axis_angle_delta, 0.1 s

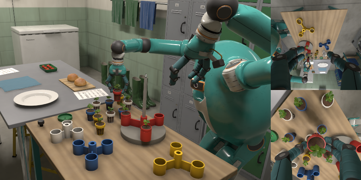R 537 -149 176, 1 0 -100, -99 15 -1, 43, tips 0 -31 145, 12 30 146, -12 30 147. L 377 465 441, 18 -40 -90, 91 42 0, 61, tips 0 40 146, 12 -38 147, -12 -39 147. Base. Camera 616 1172 675, -13 -93 -35, -99 12 3

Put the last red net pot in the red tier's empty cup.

right position: -4.7 2.6 1.0; rotation: 0.15 0.26 0.95 2.6; gripper: 2.9; thumb: 0.0 0.9 -0.2; index: 0.0 -0.8 -0.2; middle: 0.0 -0.7 -0.2
left position: 0.0 0.0 0.0; gripper: 6.2; thumb: 0.0 0.1 0.0; index: 0.0 0.0 0.0; middle: 0.0 -0.1 0.0
base: 0.0 0.0 0.0
